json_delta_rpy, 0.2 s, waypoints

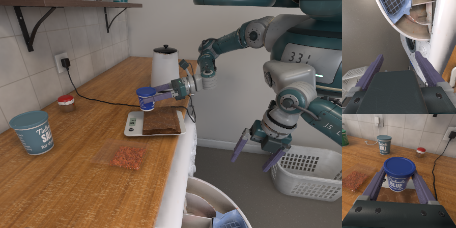R 371 -370 1045, 86 -45 -24, -46 -89 0, 60. L 240 -12 944, -2 -24 -97, 66 -73 17, 80. Camera 659 188 1322, -50 -71 -49, -82 57 2

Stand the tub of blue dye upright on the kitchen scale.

{"right": {"position": {"x": -19.7, "y": 11.6, "z": -11.0}, "rotation": {"roll": -0.1, "pitch": -0.2, "yaw": -0.1}, "grip": 0.72}, "left": {"position": {"x": 0.1, "y": 0.0, "z": 0.1}, "rotation": {"roll": 0.0, "pitch": -0.1, "yaw": 0.0}}}
